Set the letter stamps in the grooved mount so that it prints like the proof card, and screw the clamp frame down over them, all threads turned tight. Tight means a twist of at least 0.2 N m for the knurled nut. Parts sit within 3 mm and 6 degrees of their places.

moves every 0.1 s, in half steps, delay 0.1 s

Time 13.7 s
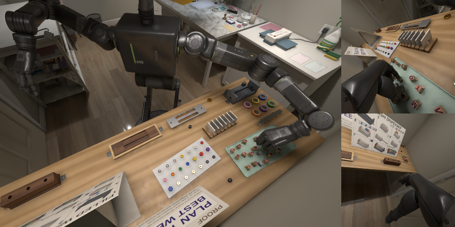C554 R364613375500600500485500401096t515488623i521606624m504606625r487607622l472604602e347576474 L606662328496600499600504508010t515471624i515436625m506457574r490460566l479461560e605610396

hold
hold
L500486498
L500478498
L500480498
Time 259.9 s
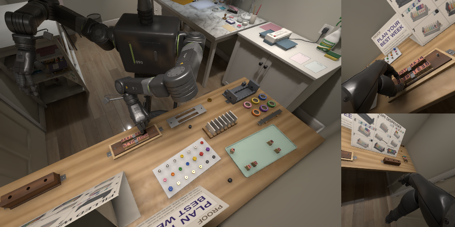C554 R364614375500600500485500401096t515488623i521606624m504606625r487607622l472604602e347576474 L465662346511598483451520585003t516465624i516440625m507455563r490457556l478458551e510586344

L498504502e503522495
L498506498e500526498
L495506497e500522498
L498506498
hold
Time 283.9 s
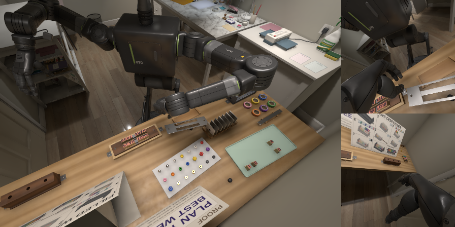C554 R363614374500600500485500401096t515488623i521606624m504606625r487607622l472604602e347577474 L497647358501600501550501413016t515468624i524438626m506438625r490460566l479461560e577586358

L502498502500500500500t500494500i500505500m500506500
Lt500495500i500505500
Lt500495500i500506500m500506500
L502500498t500501500i500501500m500499500
L510500498498502500500t500509500i500492500m500492500
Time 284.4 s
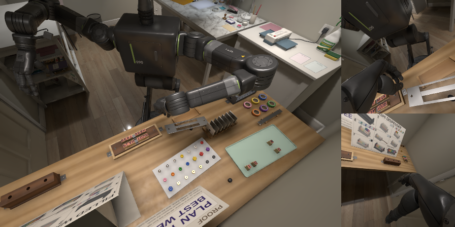C554 R364614375500600500485500401096t515488623i521606624m504606625r487607622l472604602e347577474 L497647358500600501550501413002t515462625i524444625m506444626r490460566l479461560e577586358

L520500500496504501500t500515500i500486501m500485500
L537500504494508501500t500518500i500485500m500483500
L556500504490512502500t500519500i500483500m500482500
L576502505486518500500t500519500i500481499m500482500
L589508507482522501500t500517500i500481500m500483500e561508558
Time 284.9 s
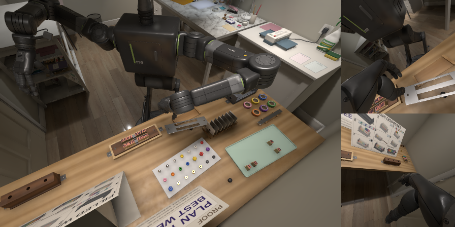C554 R364614375500600500485500401096t515488623i521606624m504606625r487607622l472604602e347577474 L503647358500600497546497411035t515479625i524430626m506427626r490460566l479461560e582587362

L584522505484520503500e557510559
L570538506486516502500
L545542502492512501500
L525540502
L510524498
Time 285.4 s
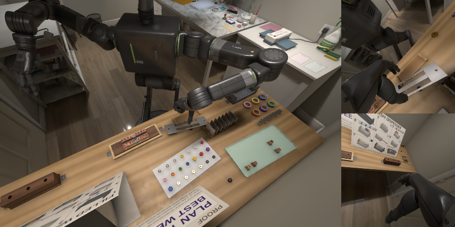C554 R364613375500600500485500401096t515488623i521606624m504606625r487607622l472604602e347576474 L519652360497599485533487407070t515495625i524411626m507411626r490460566l479461560e594590374

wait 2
L500500498
hold
L497506496
L489518494
L484530491
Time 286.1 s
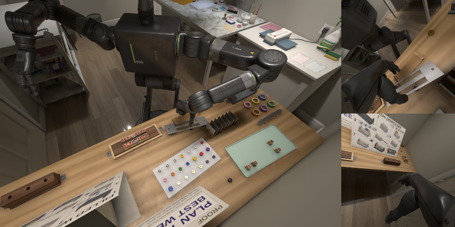C554 R364614375500600500485500401096t515488623i521606624m504606625r487607622l472604602e347576474 L521657359496599485532487406070t515496625i524411626m507411626r490460566l479461560e594591374

L488534490
L496534491
L501532494
L501528496
L499522496
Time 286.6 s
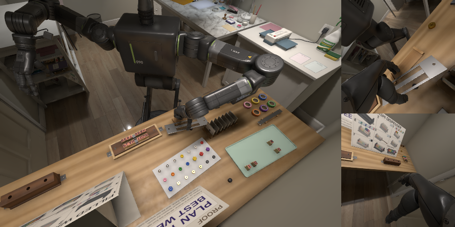C554 R364614375500600500485500401096t515488623i521606624m504606625r487607622l472604602e347576474 L519664358497599485532487406070t515496625i524411626m507411626r490460566l479461560e592594371

L499518496
L499514496
hold
L502508498
Li500499500e498496498
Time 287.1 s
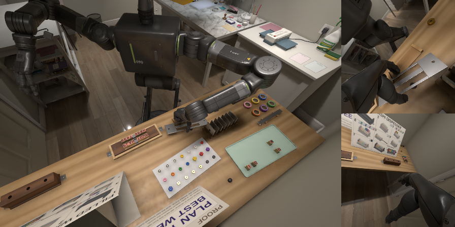C554 R364614375500600500485500401096t515488623i521606624m504606625r487607622l472604602e347576474 L518668357496599486532488406070t515496625i524411626m507411626r490460566l479461560e591595370

L502508498498500498500
hold
hold
Li500500499m500502500
Lt500497500i500504500m500505500
Li500505500
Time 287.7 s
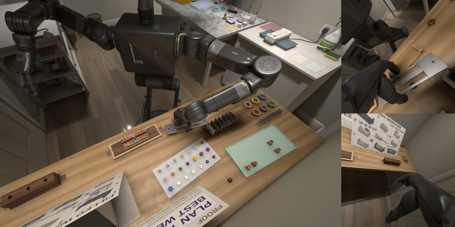C554 R364614375500600500485500401096t515488623i521606624m504606625r487607622l472604602e347576474 L518668357497599486531488406070t515496625i524411625m507411626r490460566l479461560e590595369

Li500507501m500505500
Lt500497500m500505500
Lt500497500m500505500
Lm500505500
Lt500497500m500506500
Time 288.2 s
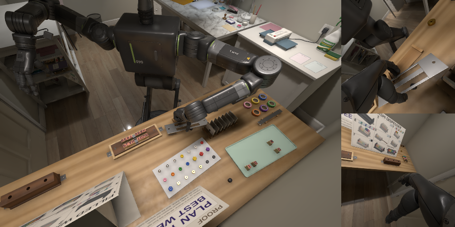C554 R364614375500600500485500401096t515488623i521606624m504606625r487607622l472604602e347576474 L518668358497599486531488406061t515492625i524413625m506419626r490460566l479461560e590595369

Lt500502500m500501500
Lt500498500i500501500m500502499
Lt501488499i499506500m500506498r500500498l500500498
Lt501477497i499511500m500511497r500500497
L503506493t501473496i499515499m499513496l501500497
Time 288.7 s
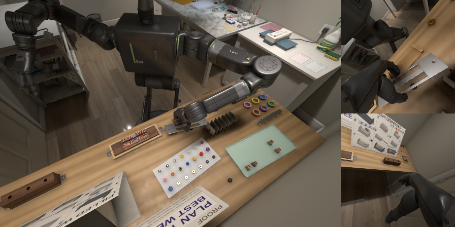C554 R364614375500600500485500401096t515488623i521606624m504606625r487607622l472604602e347576474 L518668358497599486531488406061t515492625i524413625m506421626r490460566l479461560e590595369

L503500493t501476496r500500497l501499497
L501492496t500474496i500511499m499519496r500500497
L501470496m500519496l500500498
L500448498t501479495i499511498m500515497r500500497l500500498
L480422502500498500500t501488497i499511498m500510499l500500498
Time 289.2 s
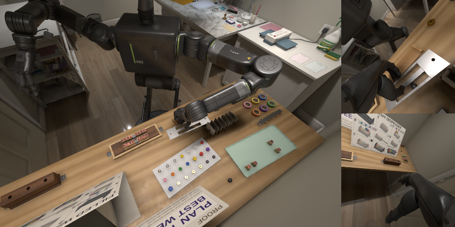C554 R364614375500600500485500401096t515488623i521606624m504606625r487607622l472604602e347576474 L519666357497599485531487406020t516467621i523428624m506436622r491460561l479460556e591594369

L454412506502496500500t499513504i501497501m501494504r500500502l500501502e476462478
L432426506504496499500t499510505i501499502m501497504r499500506l500501505e456460459
L448460503t499508504i501499502m501499503
L476488500504498499500i500503501m500503501l500500503
Lt500496500i500504500m500505500
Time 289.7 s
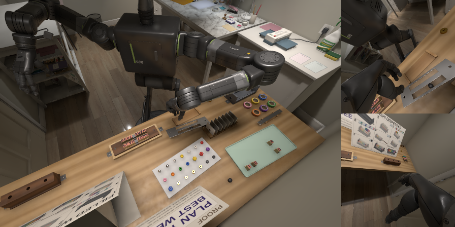C554 R364613375500600500484500401096t515488623i521606624m504606625r487607622l472604602e347576474 L509650358498599486533488406020t515470624i524432625m507438625r490460565l479461558e585587365

L504500497t500496500i500505500m500505500
Li500506500m500505500
Lt500497500i500505500m500505500
Lt500497500i500505500m500505500
Lt499497500i500506500m500505500
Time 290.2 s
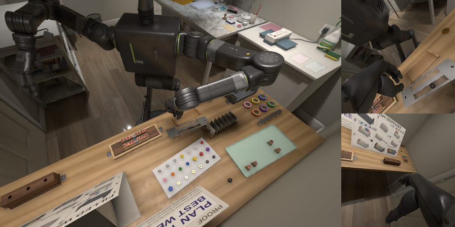C554 R364613375500600500485500401096t515488623i521606624m504606625r487607622l472604602e347576474 L508650358498599487534489407009t515465624i524438626m507444625r490460566l478461559e585587364

Lt499497500i500505500
hold
Lt500506502i501492502m499503497
Lt500523503i499473503m498511481
Lt501536502i497463502m499512463
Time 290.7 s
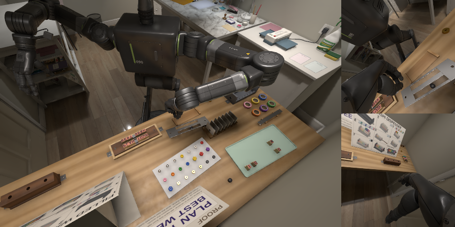C554 R364614375500600500485500401096t515488623i521606624m504606625r487607622l472604602e347576474 L508650358498599487534489407000t515462624i524444626m506450625r490460566l478461559e585587364

Lt501538499i493464498m500505459
Lt500528497i494473495m501497470
Lt500519496i494485496
Lm501498496
Lm501498497
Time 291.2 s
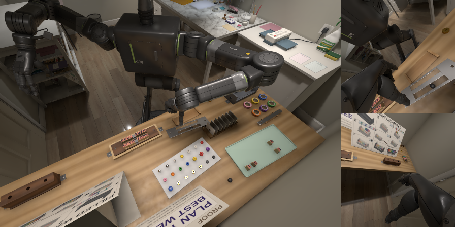C554 R364614375500600500485500401096t515488623i521606624m504606625r487607622l472604602e347576474 L508650358498599487534489407061t515505625i518399625m506459579r490460566l478461559e585587364

hold
L506498499500500498500t500494501i500511502m500499498
L516498497497498496500t500489502i500517500
L532502496495496493500t500487501i500517496
L552508495492494487500t500489499i500513490
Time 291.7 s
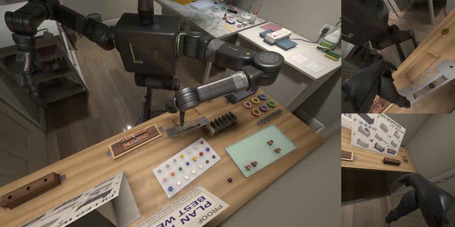C554 R364614375500600500485500401096t515488623i521606624m504606625r487607622l472604602e347576474 L509650358499599487534488407061t515507624i515404625m506456574r490460566l478461559e585587365

L558526496491494485500t500490493i501512484
L548548495494496487500t500489487i501511488
L532562498496498491500t500489484i501510493
L518556497t501490488i501509498e502514500
L508538499t501488493i501511499
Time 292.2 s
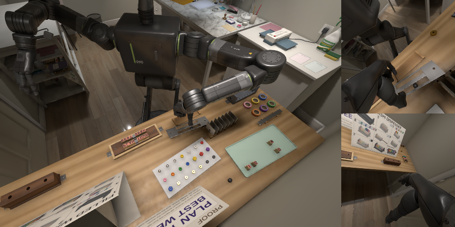C554 R364613375500600500485500401096t515488623i521606624m504606625r487607622l472604602e347576474 L520658357509598481536479409032t516488613i516425609m506457574r490460566l478461559e590590369

L502518498t501490497i501506499
Lt501489499i501505500
Lt501492500i500503500
hold
Lt500503499i500502499
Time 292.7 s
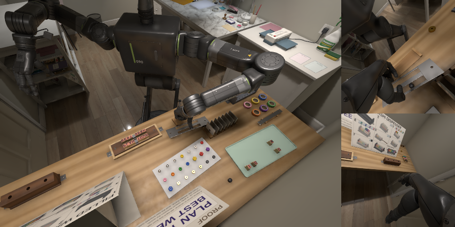C554 R364614375500600500485500401096t515488623i521606624m504606625r487607622l472604602e347576474 L521663357510598481536479409013t517474606i518435608m506457574r490460566l478461559e590591369

Lt500500498i501506498m500500498r500499499l501500499
Lt500502500i500501500m500500501r500500501l501500500
L502504498t500497501i500499501m500500501
L503512495t500498500i500500501m500500501r500500501
L503524493t500500501i500499500
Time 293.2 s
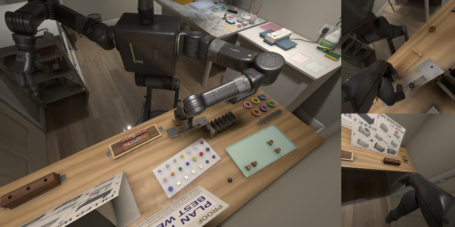C554 R364614375500600500485500401096t515488623i521606624m504606625r487607622l472604602e347576474 L521663357510598481536479409009t517472606i518439607m506457574r490460566l479461559e590591369

L503530493t500499500
L503532493t500499500
L505530493498498500500
L505526493
L503520495
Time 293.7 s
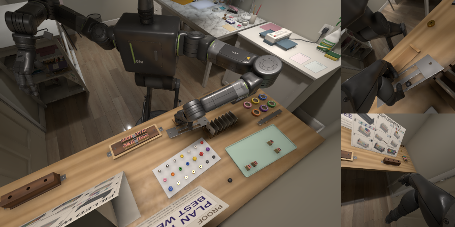C554 R364614375500600500485500401096t515488623i521606624m504606625r487607622l472604602e347576474 L522670355510598481536479409007t517469606i518437607m506457574r490460566l479461559e589594368

L501516496
L502512498
L502508498
hold
Lt500500501i499499502
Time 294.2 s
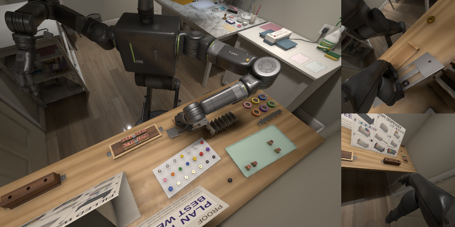C554 R364614375500600500485500401096t515488623i521606624m504606625r487607622l472604602e347576474 L522673355510598480537478410007t517469606i518438607m506457574r490460566l479461559e589595368

Li499498502
hold
Lt500497501i500502501
Lt500495501i500504501
hold
Lt500501500i500504501
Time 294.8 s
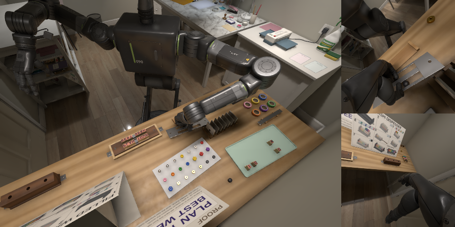C554 R364614375500600500485500401096t515488623i521606624m504606625r487607622l472604602e347576474 L522673355510598480537478410003t518467607i518441607m506457574r490460566l479461559e589595368

hold
Lt500498498i500502499r500500499
L503506495t501494497i501504497m500500497r500500497l500500498
Lt501490495i502507495
Lt501491496m500500497r500500497l501500497
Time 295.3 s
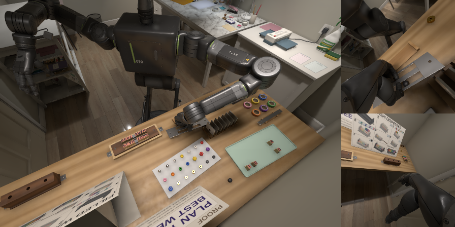C554 R364614375500600500485500401096t515488623i521606624m504606625r487607622l472604602e347576474 L522673355510598480537478410002t518466606i518442607m506457573r490460565l479461558e589595368

Lt501491496i502509495m500500497r500500497
Lm500500497l501499497
Lm500500497r500500497
hold
Lm500500497r500499497l500500498
L504502499
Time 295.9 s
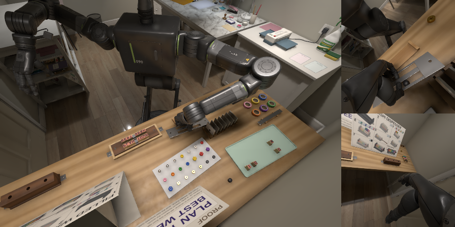C554 R364614375500600500485500401096t515488623i521606624m504606625r487607622l472604602e347576474 L522673355510598480537478410002t518466606i520442607m506457568r490460560l479460554e589595368

L504500499
L502494500m500499497r500499498l500499498
L502488500
L500482500
L500480502m500499499r500499499l500499499
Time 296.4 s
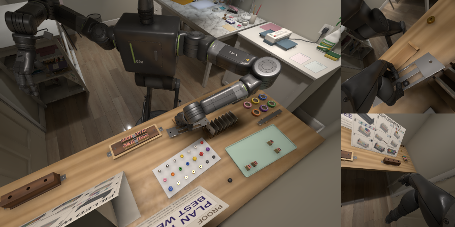C554 R364614375500600500485500401096t515488623i521606624m504606625r487607622l472604602e347576474 L522672355510598480537478410002t518466606i520442608m506456564r490459557l479459552e589595368

L498478502e498488500
L499476504e500484502
L497476505
L497476507
L499484504
